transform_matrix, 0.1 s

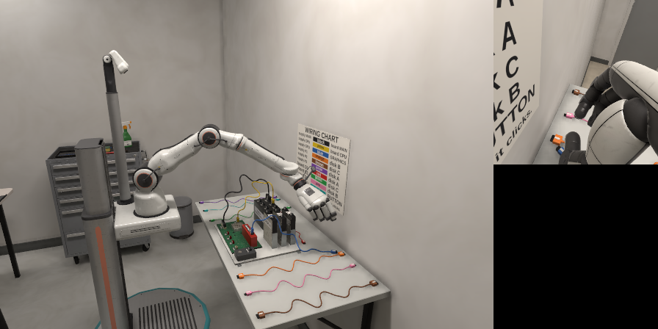R 826 -382 156, 43 -17 -89, -4 -98 17, 12, tips 25 43 154, 25 90 156, 9 62 105, -14 57 94, -30 56 85. Base. Camera 36 -1452 814, 33 90 -29, 94 -34 -1
matrix: 0.903 -0.045 0.428 0.826 0.033 -0.984 -0.173 -0.382 0.429 0.170 -0.887 0.156; gripper: 0.012; thumb: 0.025 0.043 0.154; index: 0.025 0.090 0.156; middle: 0.009 0.062 0.105; ring: -0.014 0.057 0.094; little: -0.030 0.056 0.085
base: 0.000 0.000 0.000

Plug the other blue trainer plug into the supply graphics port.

matrix: 0.862 -0.234 0.450 0.828 -0.144 -0.963 -0.226 -0.381 0.487 0.130 -0.864 0.114; gripper: 0.011; middle: 0.009 0.062 0.104; ring: -0.014 0.057 0.093; little: -0.030 0.055 0.084
